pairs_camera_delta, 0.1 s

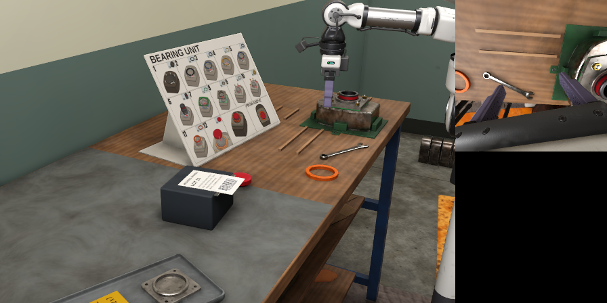R 276 -149 1382, 0 92 38, 21 -37 91, 94. Base. Camera 1360, 0 -93 -38

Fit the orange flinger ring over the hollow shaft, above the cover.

position x=-12 y=+28 z=-49 rotation rx=-0.5 ry=-7.9 rz=-3.2 grip=-1 | base forward=+0 left=+0 turn_left=+0.0
